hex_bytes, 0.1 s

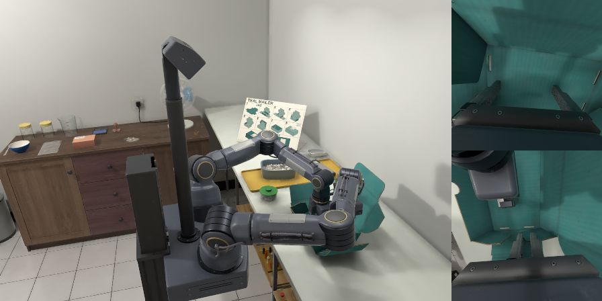R 409 843 1051, 0 100 0, 98 0 21, 15. L 353 920 1179, 1 100 0, 22 0 -98, 110. Base. Camera 935, -2 43 90, 100 4 0

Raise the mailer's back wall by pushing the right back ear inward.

7F787C7C4800800800DE280080080080080080000A800800800
